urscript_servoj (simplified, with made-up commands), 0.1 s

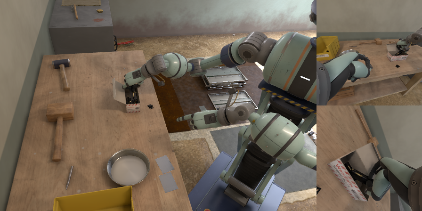R joints -14 44 36 116 13 -91 8, 352 -651 72, -25 -41 -88, 85 -53 1, 1, tips 18 35 106, 20 56 108, 6 45 63, -10 43 56. L joints 75 2 -84 101 52 -53 80, 395 -266 143, -33 -47 -82, -82 58 0, 0, tips 33 -78 94, 28 -110 122, 5 -40 64, -10 -38 59. Torso joints 440. Camera 1029 9 834, -60 -43 -68, -63 77 6
right: servoj([-0.2398, 0.7635, 0.6197, 2.0331, 0.2279, -1.5823, 0.1350])
right: rq_move(253)
right: set_thumb([0.018, 0.035, 0.106])
right: set_index([0.020, 0.056, 0.108])
right: set_middle([0.006, 0.045, 0.063])
right: set_ring([-0.010, 0.043, 0.056])
left: servoj([1.3084, 0.0382, -1.4730, 1.7594, 0.9158, -0.9275, 1.3948])
left: rq_move(255)
left: set_thumb([0.033, -0.078, 0.094])
left: set_index([0.028, -0.110, 0.122])
left: set_middle([0.005, -0.040, 0.064])
left: set_ring([-0.010, -0.038, 0.059])
set_torso([0.440])

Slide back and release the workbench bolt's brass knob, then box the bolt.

right: servoj([-0.2549, 0.7450, 0.6097, 2.0196, 0.2128, -1.5410, 0.1360])
right: rq_move(255)
right: set_thumb([0.019, 0.044, 0.102])
right: set_index([0.021, 0.047, 0.102])
left: set_thumb([0.033, -0.078, 0.095])
left: set_ring([-0.010, -0.037, 0.059])
